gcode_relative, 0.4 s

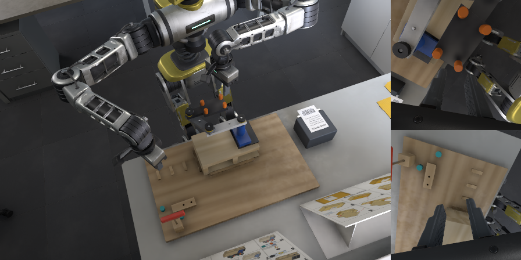R 445 -366 272, -3 4 -100, -94 -33 1, 32. L 321 -42 293, 0 -1 -100, -98 -18 0, 28. Base. Camera 914 -377 1109, -51 18 -84, 48 87 -10

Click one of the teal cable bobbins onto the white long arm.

T1 G91 G1 X16.2 Y0.2 Z-32.8 A3.2 B1.4 C44.1 S31.7
T2 G91 G1 X19.2 Y69.4 Z15.2 A0.1 B-0.1 C12.1 S27.8
